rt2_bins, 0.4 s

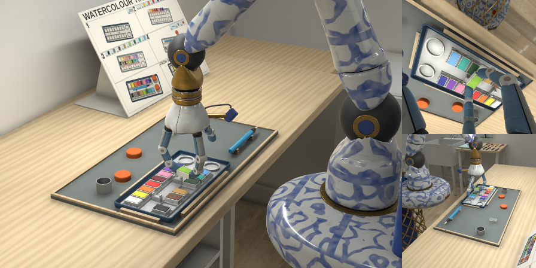R 413 60 57, 0 -1 -100, 1 100 -1, 92, tips 0 -112 126, 22 14 147, -21 12 146. Base. Camera -178 1164 716, 41 -81 -42, -89 -45 0

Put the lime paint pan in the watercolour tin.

0 124 138 121 128 128 134 117 128 128 128 128 128 128 128 128 128 128 128 128
